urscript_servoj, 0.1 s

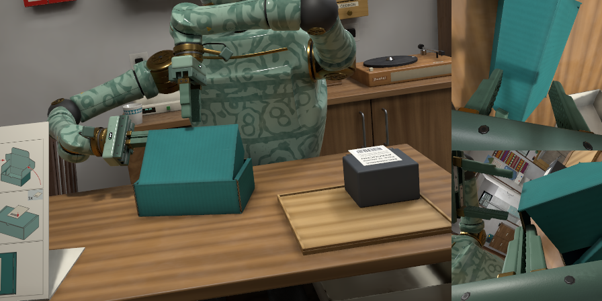R joints 78 61 -72 105 -29 61 -65, 488 -119 977, -8 100 0, 70 6 -71, 2. L joints 132 7 -90 100 -122 113 151, 484 -30 1026, 37 4 -93, 93 8 37, 60. Torso joints 194. Base. Camera 1665 470 1300, -90 -33 -28, -30 94 -13
servoj([1.3579, 1.0618, -1.2559, 1.8410, -0.4986, 1.0620, -1.1281]) # right
rq_move(250) # right
servoj([2.3066, 0.1235, -1.5669, 1.7467, -2.1236, 1.9699, 2.6335]) # left
rq_move(116) # left
set_torso([0.194])
set_base([0.000, 0.000, 0.0000])

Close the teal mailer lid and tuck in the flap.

servoj([1.3413, 1.0661, -1.2469, 1.8510, -0.5047, 1.0463, -1.1589]) # right
rq_move(255) # right
servoj([2.3075, 0.1269, -1.5673, 1.7573, -2.1312, 1.9641, 2.6357]) # left
set_base([0.000, 0.000, -0.0003])
